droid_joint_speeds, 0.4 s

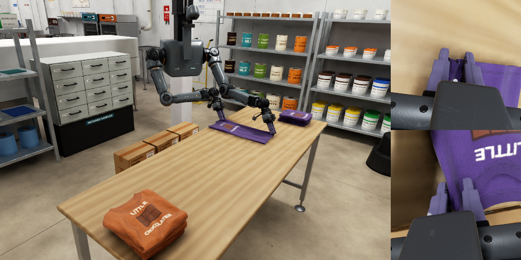R joints 30 -4 -75 91 25 -85 17, 442 169 30, 55 14 -82, 52 -83 20, 21. L joints 42 2 18 52 4 -54 16, 770 376 30, 64 6 -77, 49 -80 34, 21. Torso joints 409. Base. Camera 2065 -700 730, -85 34 -40, 36 93 2

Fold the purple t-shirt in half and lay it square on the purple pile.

[-0.09, -0.02, 0.07, 0.02, -0.01, 0.08, -0.01, 0.70, -0.06, 0.00, 0.03, 0.10, -0.02, -0.05, -0.01, 0.67, 0.000, 0.000, 0.000, 0.000]
